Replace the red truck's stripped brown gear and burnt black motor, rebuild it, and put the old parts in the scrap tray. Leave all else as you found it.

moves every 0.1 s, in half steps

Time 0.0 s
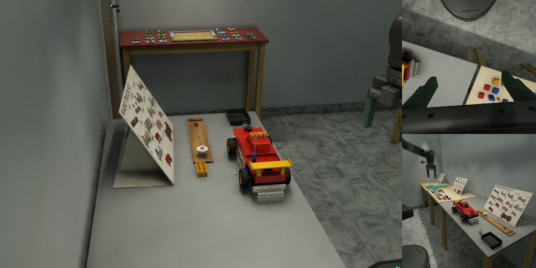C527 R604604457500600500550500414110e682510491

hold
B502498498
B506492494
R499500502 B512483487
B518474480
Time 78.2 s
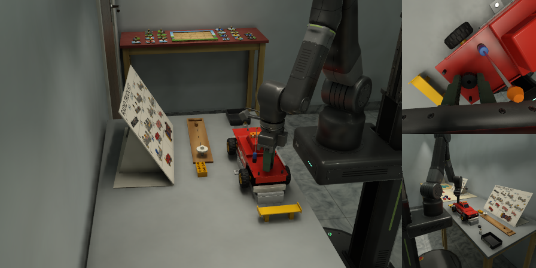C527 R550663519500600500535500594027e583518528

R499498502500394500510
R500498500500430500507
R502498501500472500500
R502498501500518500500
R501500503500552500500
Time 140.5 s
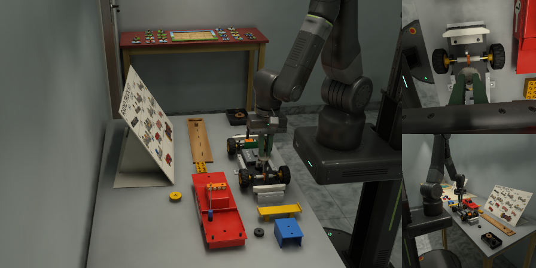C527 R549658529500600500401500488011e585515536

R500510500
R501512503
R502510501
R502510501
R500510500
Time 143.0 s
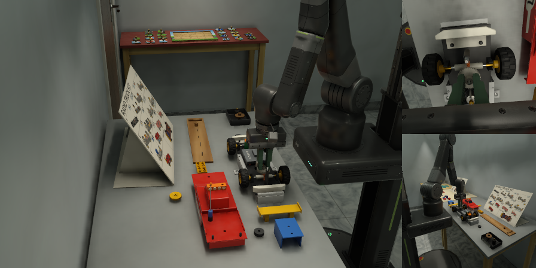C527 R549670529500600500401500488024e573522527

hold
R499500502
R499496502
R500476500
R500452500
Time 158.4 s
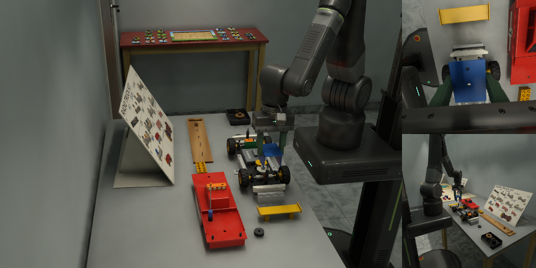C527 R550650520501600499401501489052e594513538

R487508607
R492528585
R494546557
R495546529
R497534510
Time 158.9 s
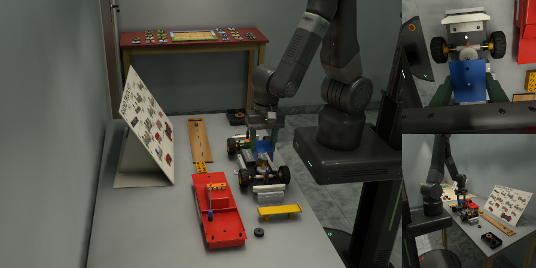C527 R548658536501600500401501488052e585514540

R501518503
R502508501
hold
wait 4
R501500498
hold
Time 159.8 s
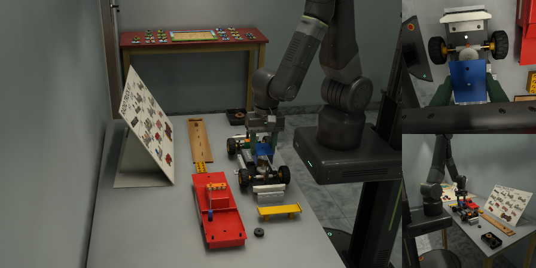C527 R548660536500600500401500488052e582516538

hold
hold
R499502502
R499506502500502500500
R499508502
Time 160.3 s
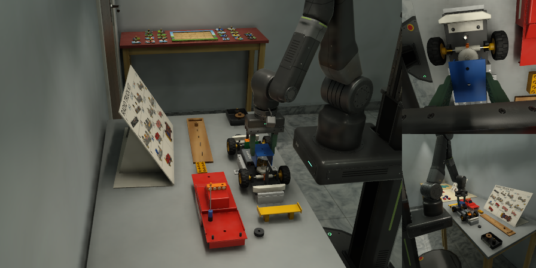C527 R548661536500600500401500489052e581516538

R499510502
R499510502
R500510500
R502510501
R502510501
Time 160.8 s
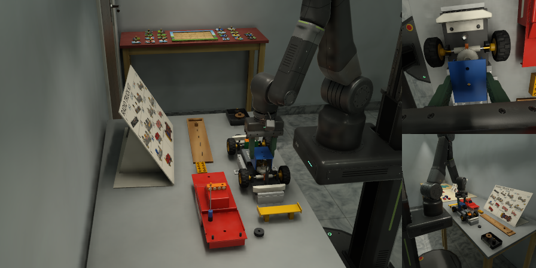C527 R548664536500600500401500489054e578518535

R502510501
R500510500
R502510501
R502510501500500500490
R502510501
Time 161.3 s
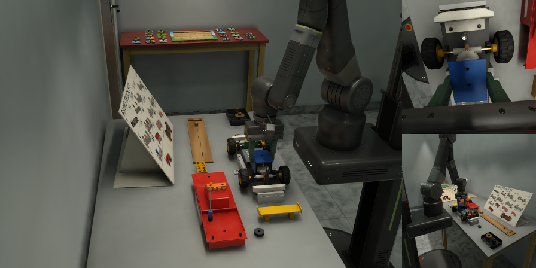C527 R548667536500600500401500489054e575519533

R500510500
R500510500
R500510500
R502510501
R501510503
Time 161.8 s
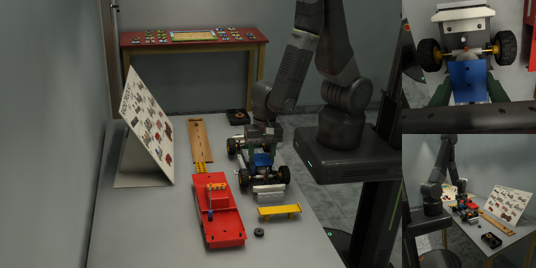C527 R548670536500600500401500489054e571521531

R501508503
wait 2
R502500501
hold
R500502500
R500506500
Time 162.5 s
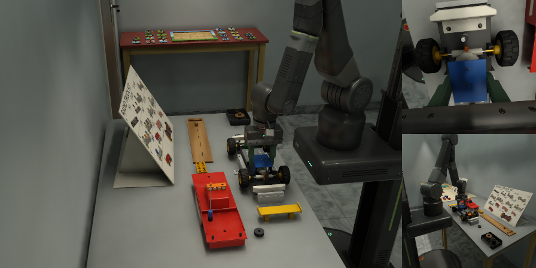C527 R548671536500600500401500489054e570522530

R500512500
R502516501
R502518501
R501518503
R501514503
R501508503
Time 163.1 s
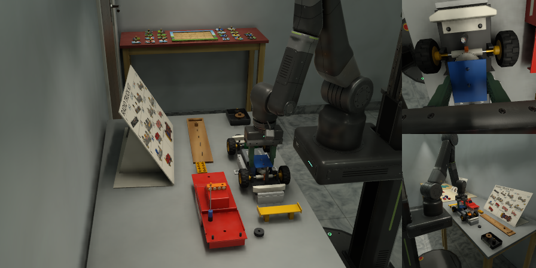C527 R548671536500600500401500489054e569523530

R501504503
R501500503
R501498503
hold
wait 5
R502500501500500500518
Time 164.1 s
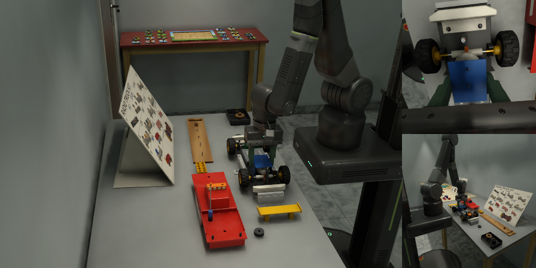C527 R548671536500600500401500489054e569523530

hold
hold
hold
R499488502
R499462502
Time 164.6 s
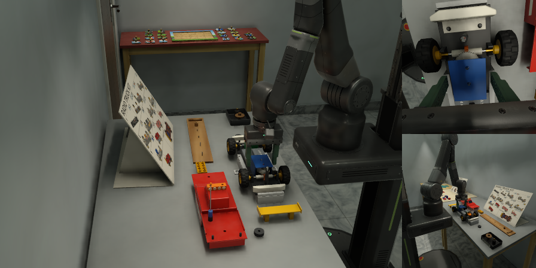C527 R548670536500600500401500489072e570522531

R497434496
R489418486
R474424467
R451458440
R435490419500498500500
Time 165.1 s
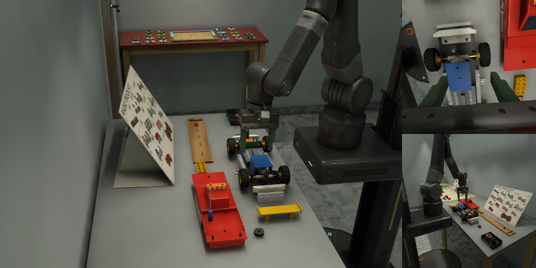C527 R540653526500600500401500489072e586514539

R428504411
R428504411
R429504414
R429504414
R429504414497498501500
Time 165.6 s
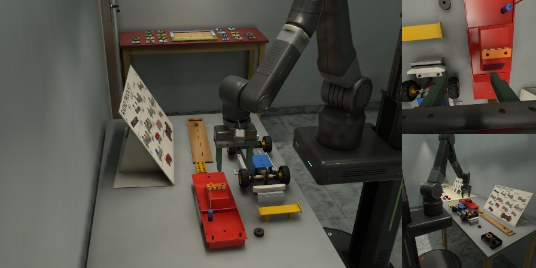C527 R521655503500600500401500488072e574522526

R434508421
R450518438500498500500
R467520459
R485512481
hold
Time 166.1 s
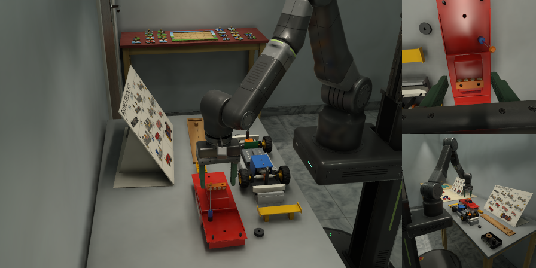C527 R511659490501600501401501487072e566530516

hold
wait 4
R503498504
hold
hold
hold
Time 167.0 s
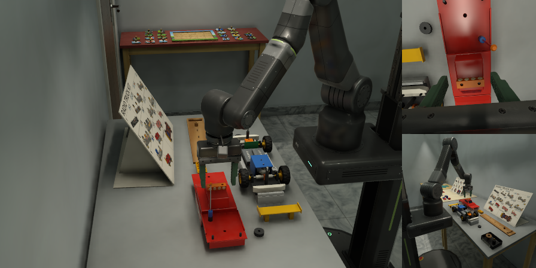C527 R511658491500600500401500487072e566530516

R501516498
R499536497
R501546498
R502544501
R502534501
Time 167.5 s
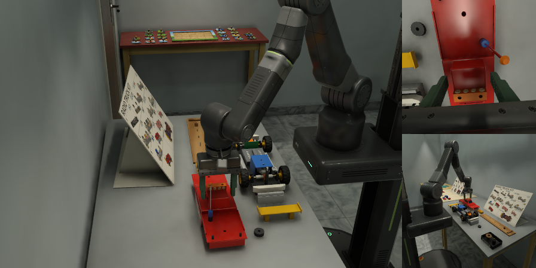C527 R511667490501600500401501487072e562534512

R501522503499500502471
R501512503
hold
R502500501
hold
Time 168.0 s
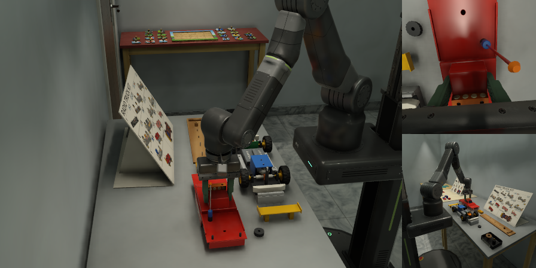C527 R511671490500600500401500487055e560536511

hold
hold
hold
R504472506
R509444513
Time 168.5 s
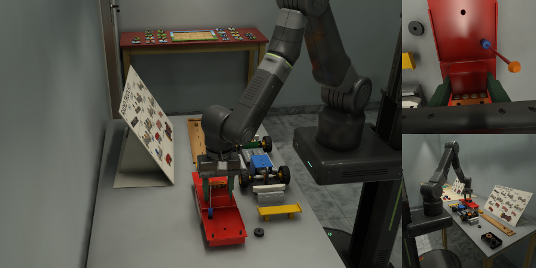C527 R511667491500600500401500487055e561535512

R517418524
R524410537
R533412550
R541426562
R549446573501502498500
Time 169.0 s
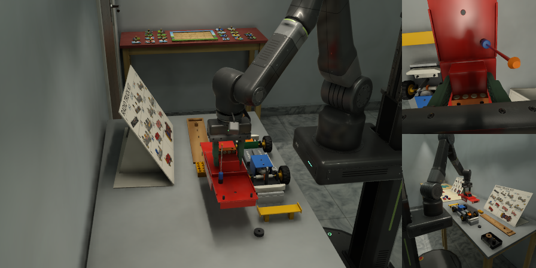C527 R519646503500600500401500487055e576521527

R555462583
R560470587
R560472587
R560472587
R558472586
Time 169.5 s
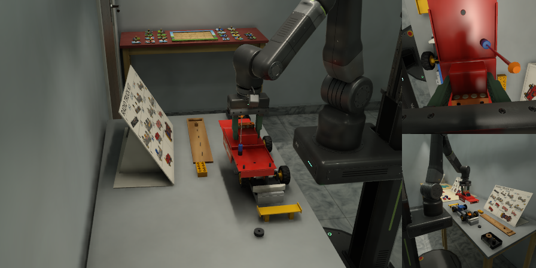C527 R534639526500600500401500488055e592512543

R557472588
R556478586
R551504574
R541534558
R520558532
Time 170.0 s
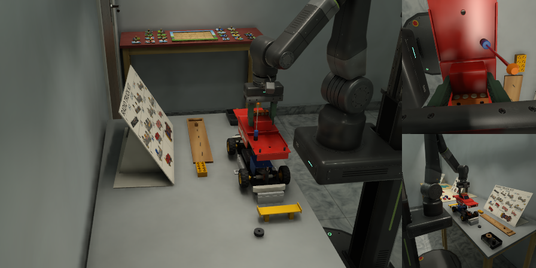C527 R547639543500600500401500488055e605509553

R505568512500502500500
R499556502
R500534500
R502516501
R502506501
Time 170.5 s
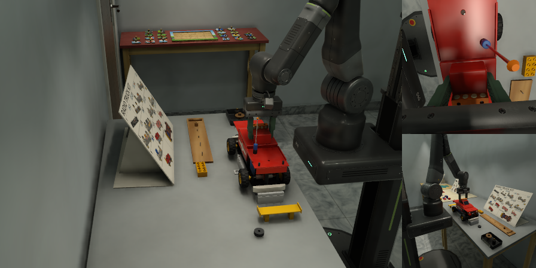C527 R547651545500600500401500489055e592512548

hold
hold
hold
hold
R499500497
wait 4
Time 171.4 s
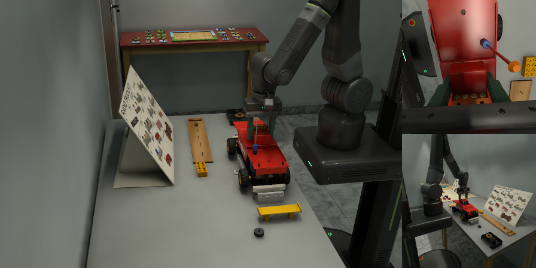C527 R547651545500600500401500489055e592512547

R499502502
R498506504
R498508504
R501510503502498501500
R502510501
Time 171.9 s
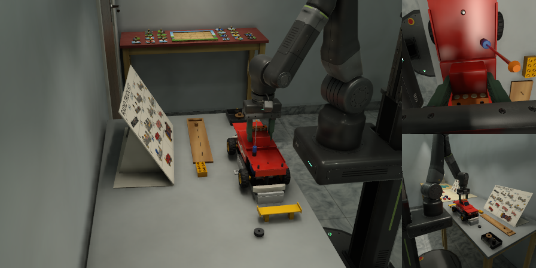C527 R547654545500600500401500488055e589512546

R501508498500500500500
R500508500
R500510500
R502510501
R500508500
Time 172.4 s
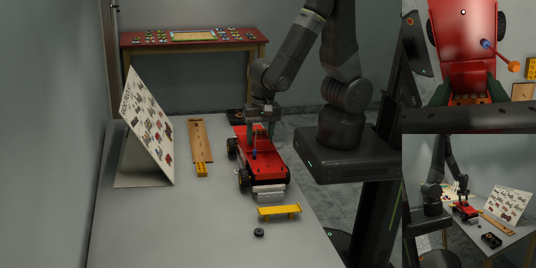C527 R547656545500600500401500488055e586513545

R500508500
R500508500
R502510501
R502508501
R502504501
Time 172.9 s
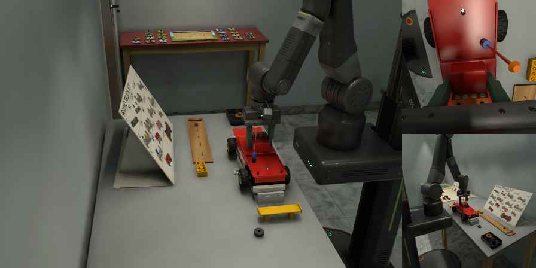C527 R547659545500600500401500488055e582515543

hold
hold
hold
R500498500
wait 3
R502500501500500500517
hold
hold
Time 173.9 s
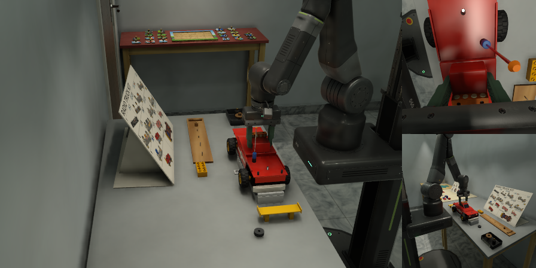C527 R547659545500600500401500488055e582515543

hold
hold
hold
R500490500
R500464500
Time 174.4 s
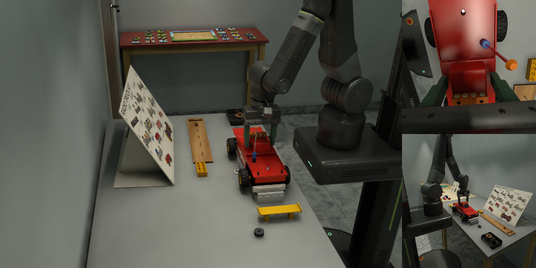C527 R547658545500600500401500488072e583514544

R500434500
R502404501
R504390491500490500470
R511396463500464500500
R518424435500438500500
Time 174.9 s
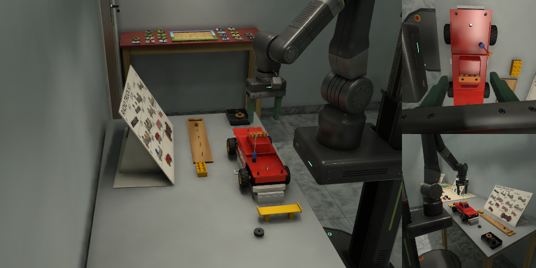C527 R548632540499600500404499471060e610509556

R521468412501414498500
R517512402501402498500
R511548396501398498500
R505570395498396499500
R498580394498396499500
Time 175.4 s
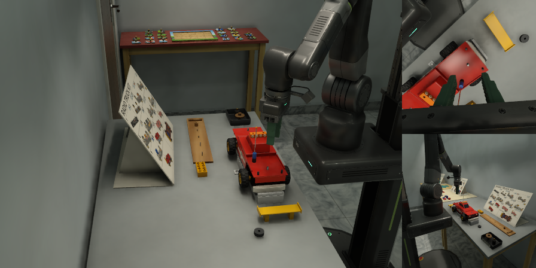C527 R551640514500600501462500407042e604510547

R492580398498396499500
R487580400498396499500
R480580401498396499500
R473580402498396499500
R465578403498398499500
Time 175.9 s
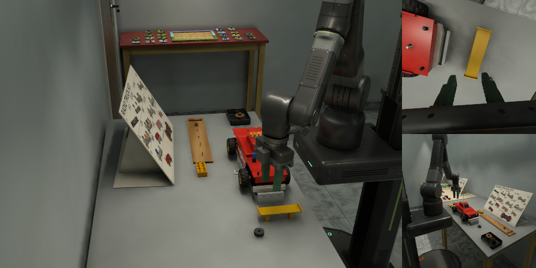C527 R546661487500600501553500415042e586521517

R461576407498400499500
R461572421497412501500
R470566443497436501500
R481550466499460502500
R491526487
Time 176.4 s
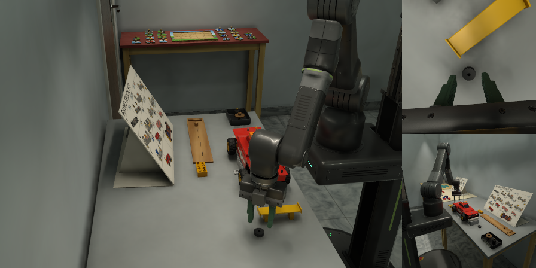C527 R538677471500600501592500460042e575536498

R499506497
R502498501498500499500
hold
R501500503
R501508503
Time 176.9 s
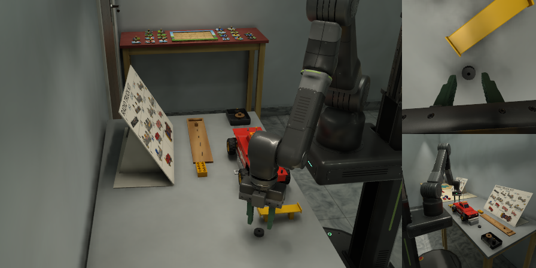C527 R538677471500600500592500460042e574537497

R501526503
R500536500
R500532500
R501522503499500502479
R501512503
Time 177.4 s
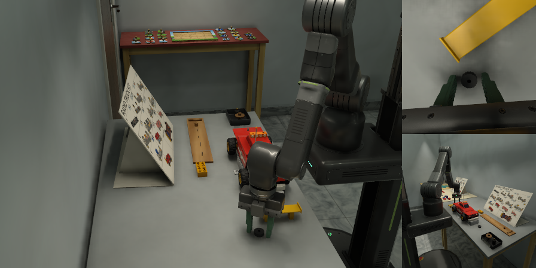C527 R538685471500600500592500460042e572542493

R502504501500500500500
R502500501
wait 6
R501498503
hold
R501498503
hold
hold
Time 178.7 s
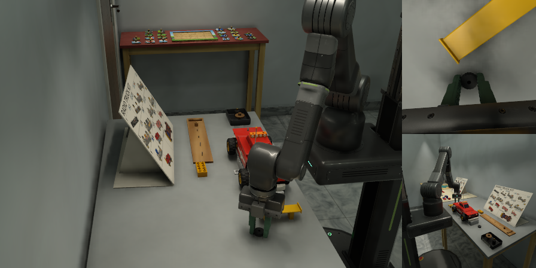C527 R538685471500600500592500460027e571543492

R503472508500492500500
R505442518500482500500
R511422537500458500500
R516420554500434500500
R517428571500414500500
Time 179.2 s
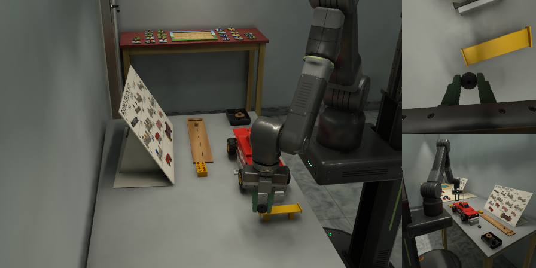C527 R540669480500600500600500497027e577531504

R519442579500406500500
R521450579500402500500
R520452581502400501500
R520450581502398501500
R520450581500400500500
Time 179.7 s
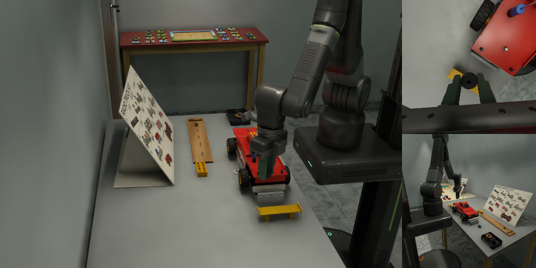C527 R545657499500600500570500571027e586519523

R521450579500400500500
R521456579500402500500
R517476569502416501500
R512498553502434501500
R506516528503462499500
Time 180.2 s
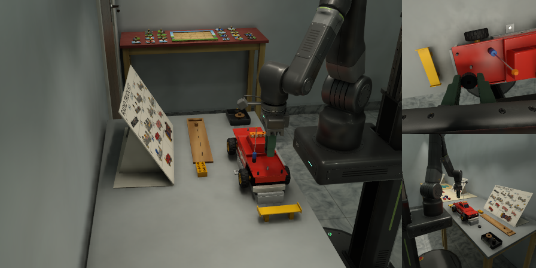C527 R550649518500600500498500600027e595512539

R504522511500486500500
R502516501
R500508500500500500500
hold
hold
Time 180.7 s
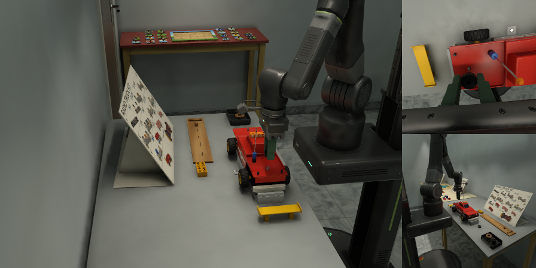C527 R550652519500600500492500600027e592513536

hold
R499510502
R499522502
R500534500
R500536500
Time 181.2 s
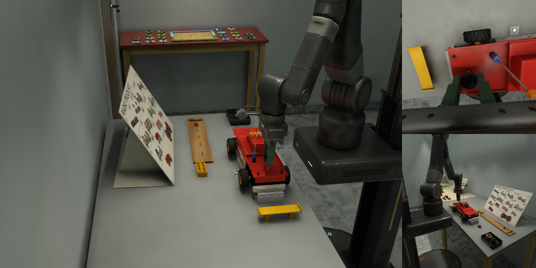C527 R550658519500600500492500600027e588515533

R500530500
R500518500
R502512501
R501510503
R501508503
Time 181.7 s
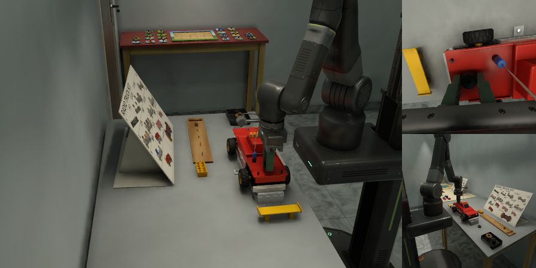C527 R550663519500600500492500600027e583518528

hold
hold
R502500501500526500500
R502500501500558500500
R502500501500586500500
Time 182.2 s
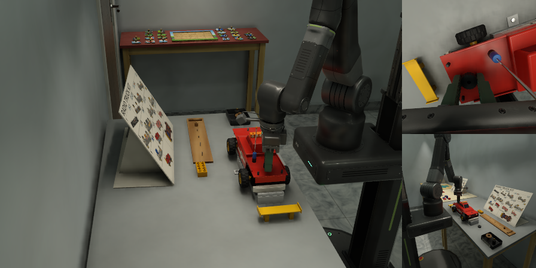C527 R550663519500600500520500598027e583518528

R500500500500602500500
R500500500500610500500
R500500500500614500500
R500500500500614500500
R500500500500612500500
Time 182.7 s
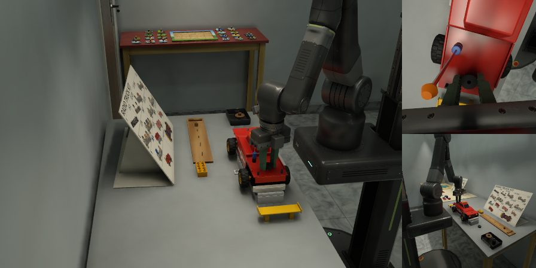C527 R550663519500600500594500534027e583518528

R500500500500612500500
R500500500500606500510
R500500500500572500507
hold
R501500503500482500500
